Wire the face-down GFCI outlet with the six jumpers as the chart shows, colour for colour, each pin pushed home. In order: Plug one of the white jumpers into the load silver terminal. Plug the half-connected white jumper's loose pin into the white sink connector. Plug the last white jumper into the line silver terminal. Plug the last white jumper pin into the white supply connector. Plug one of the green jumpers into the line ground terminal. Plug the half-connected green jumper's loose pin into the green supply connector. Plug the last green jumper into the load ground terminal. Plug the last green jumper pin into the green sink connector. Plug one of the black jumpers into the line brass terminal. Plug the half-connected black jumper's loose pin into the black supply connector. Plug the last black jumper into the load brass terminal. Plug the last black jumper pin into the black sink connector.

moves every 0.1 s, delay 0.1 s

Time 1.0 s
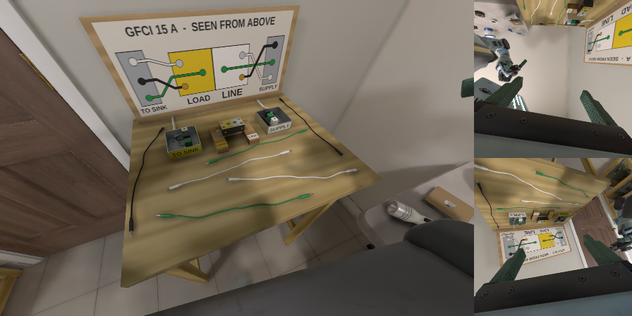C549 R560522287432557546441493420110e639556266 L447511286586516548456477587110e381576246 E487549

hold
R500498500 L500498500
R500493499e501493498 L500493499e494490493
R500487499e501487497 L500487499e490482488
R500482499501500500500e501482496 L500482499e491477487
R500478500e502477494 L500477499501500500500e492473490
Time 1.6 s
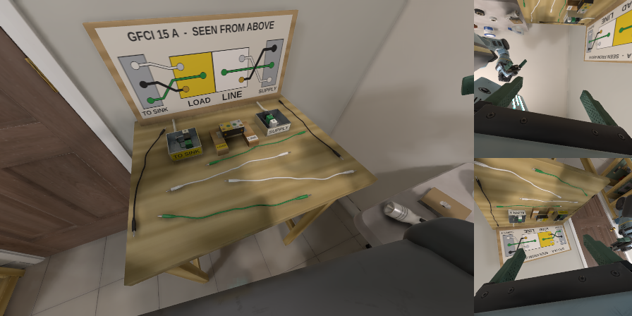C549 R560521288431557546441493420110e640556266 L446511287586516549455477587110e378575245 E487549

R501474500e504472493 L501473499e493470492
R500475499e503473494 L500474499e495471493
R500477499e501477496 L500477499e497475493
R500479500e500480497 L500479500e498477493
R500479500501500500500e500480497 L500479500e498476493
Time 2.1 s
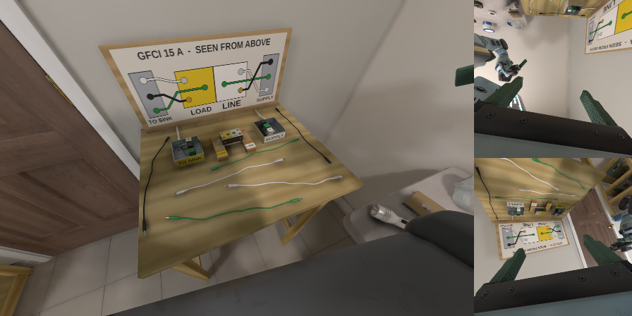C549 R559520291431556546441494420110e640553266 L446509290586516549455476586110e374571244 E487549

R500479499e501479496 L500478499e498476493
R500480499e500480497 L500479499501500500500e499477492
R500479500e500480497 L500480500e500477491
R500478500e500479496 L500478500e500475491
R500477500e500478495 L500477499e500473491
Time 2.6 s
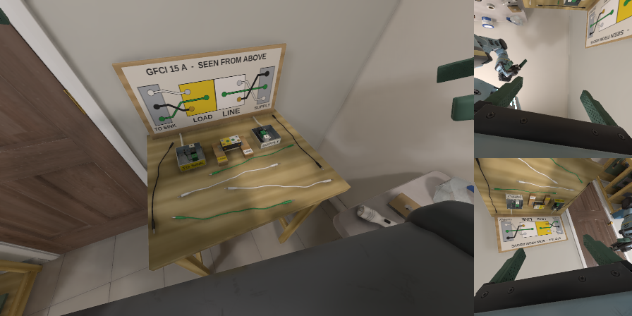C549 R558521296431556547441494420110e639556270 L445510295586516549456476586110e372572245 E487549

R501478499e500479495 L500478499e500474490
R500480500e500481494 L500480500e501476489
R500482500e500482493 L500482501e502477488
R500483501e500482492 L500483501e502477486
R500487502e499486492 L499487502499500500500e502479484
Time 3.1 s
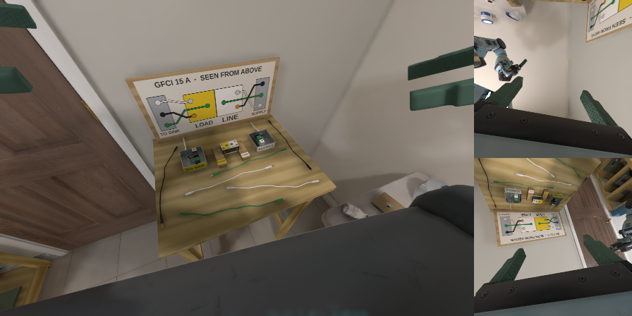C549 R556524304431556546441494419110e637558275 L443513304586515549456475586110e371572248 E487549

R500494503499501500500e499491493 L499494503e502485485
R499500503498500500500 L499501504498500500500e500494491
R499502502 L500504503e499499497
R500500501
hold
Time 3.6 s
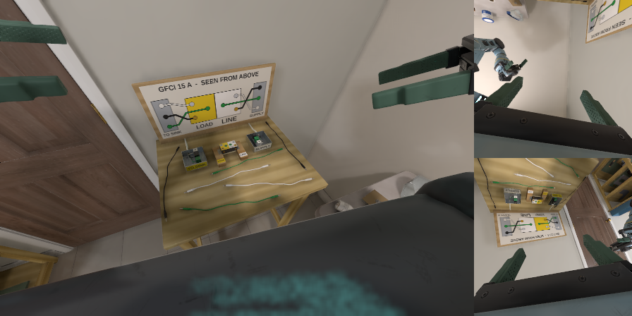C549 R554528312431557545441493419110e635561279 L441518311586517548456478587110e370573248 E487549

hold
L500498499
B500497502
B501491505
B503484508
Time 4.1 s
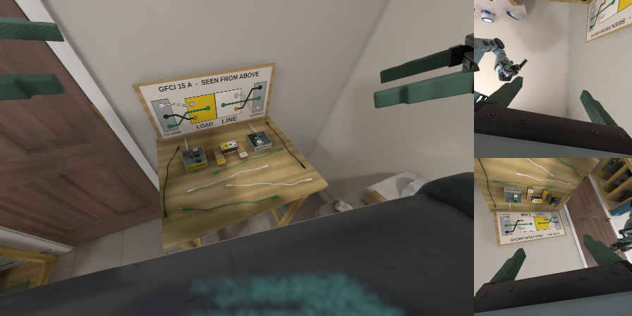C549 R554528312431557545441493420110e636561279 L441518311586516548456478587110e370572249 E487549

B504479511
B504474514
B504470516
B505467518
B505465519
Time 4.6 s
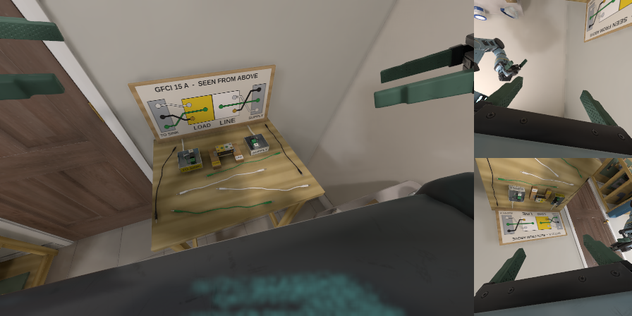C549 R554528312431557545441493420110e634560277 L441518311586516548456478587110e368572249 E487549

B505465519
B505467518
B505469517
B505472515
B504476513
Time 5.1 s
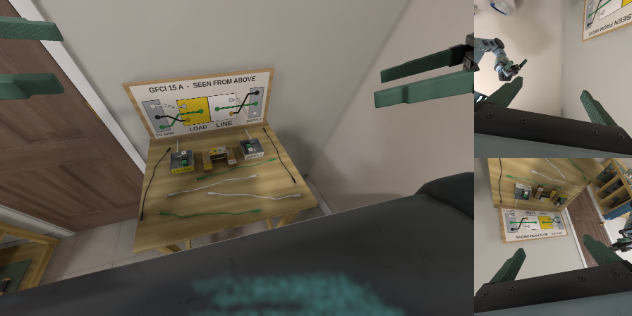C549 R554528312431557545441493420110e634560278 L441518311586517548456477587110e368572249 E487549

B503481511
B502487507
B501494504
hold
hold
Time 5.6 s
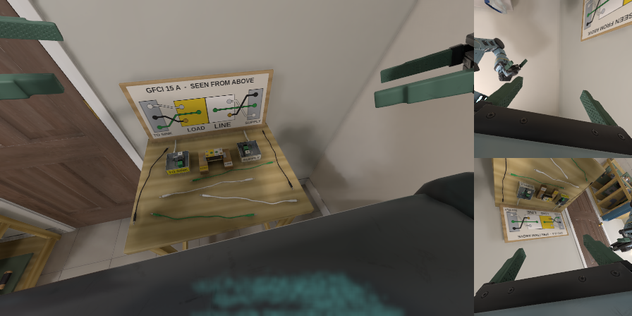C549 R554528312431556545441493419110e635560279 L441518311586517548456477587110e369572249 E487549

hold
hold
hold
E508502
E527507
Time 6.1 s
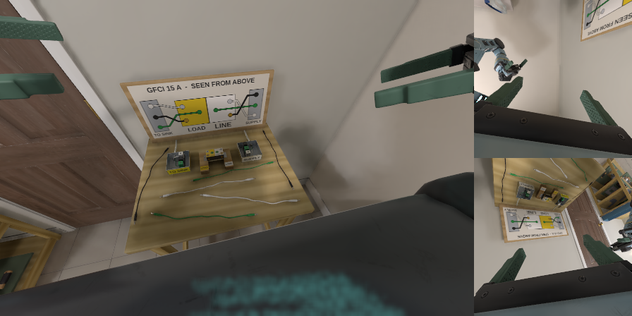C549 R554528312431556546441493420110e635560279 L441518311586517548456477587110e369572249 E487549

E545511
L500500500 E548512
hold
hold
hold
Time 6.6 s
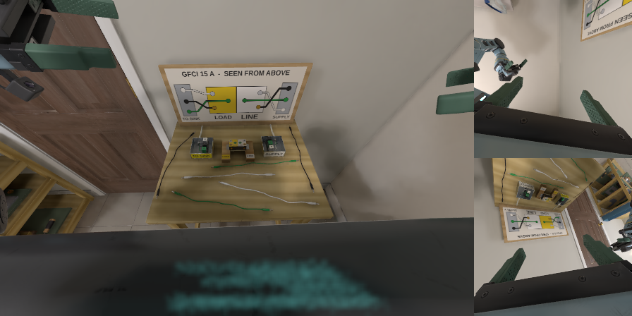C552 R568527301441557558427493432110e642560253 L457517322594517531473477594110e375571274 E498552

hold
hold
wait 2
R496499500499497504500 L503498499497502496500
R492498500498494509500 L506495498495505492500
R488496500496491512500 L509493499493506489500
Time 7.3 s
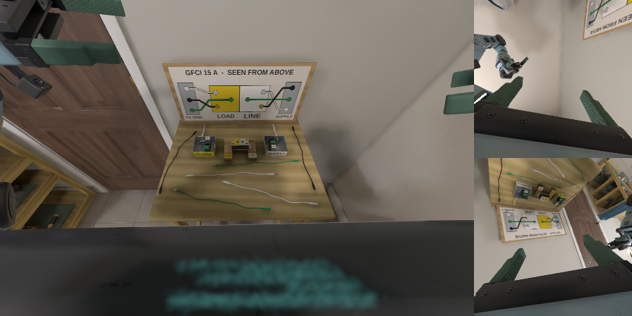C552 R567527300436554555430487430110e641562253 L459516322596512526476482595110e377573276 E499552

R485494500496489514500 L511490499491507486500
R483493499496489515500 L511489501490508485500
R483493500496489516500 L509489503490509485500
R484492501496489516500 L507491508490509485500
R485491502495488515500 L504493513490508485500
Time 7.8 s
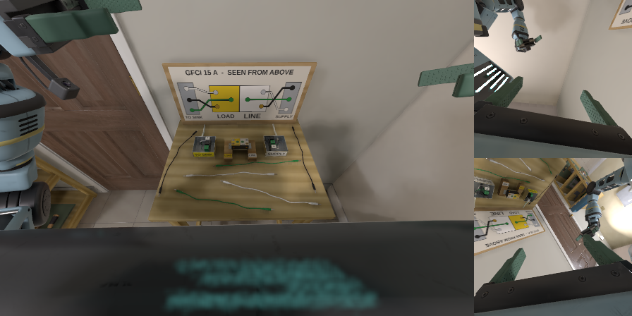C552 R559523300415538537450467420110e637569259 L464511322599491513487503599110e384579280 E499552

R487488504495489515500 L502497515489507486500
R489486506495490516500 L501500516488506487500
R492487508494492516500 L501503516487505488500
R494488511492493516500 L501504515487505487500
R497491514491493516500 L502505514487506487500
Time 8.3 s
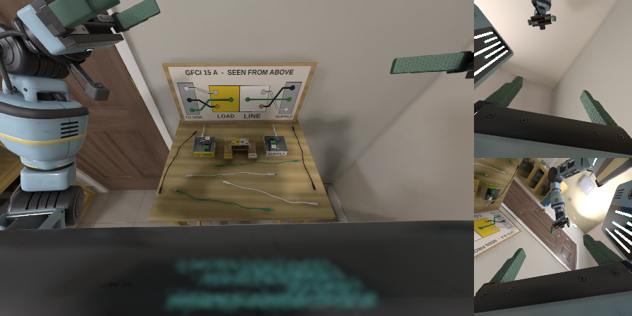C552 R553516303402515517478447418110e630578267 L465511331595468506502526597110e395587283 E499552

R499492517492493517500 L502506515486506487500
R499495518492493517500 L502508514486505488500
R499497518492493516500 L501509514486505488500
R499498518491494516500e476521510 L502509513486505489500
R500500518491494516500 L502509512485504490500
